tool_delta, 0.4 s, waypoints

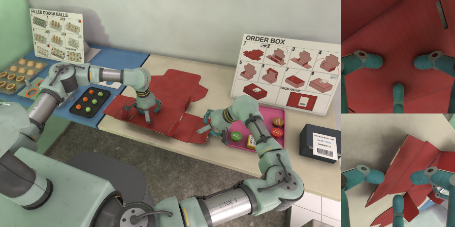R 85 754 550, -53 81 25, -74 -58 34, 42, tips 0 -31 133, 24 14 133, -24 14 133. L -169 789 672, 2 100 0, -90 2 43, 52, tips 0 34 133, 30 -16 134, -30 -16 135. Base. Camera 1593, -6 76 65, 100 8 0

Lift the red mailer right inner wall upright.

R500540504499501500493t500510497i500500499m500500500 L502501523498501500524t500500502i510488508m485486507 B500500500
